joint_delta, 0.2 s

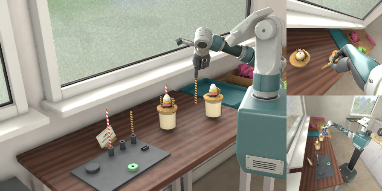R joints 86 90 -59 115 61 -113 89, 402 -487 290, 10 2 -99, 24 -97 0, 0, tips 15 36 124, 16 59 125, 6 44 73, -10 40 65, -21 39 58. Torso joints 660. Base. Camera -36 1010 816, 40 -84 -37, -91 -41 -6

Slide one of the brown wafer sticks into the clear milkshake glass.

R493566509456502516458500t500501499i500499499m500500500r500500500l501500501
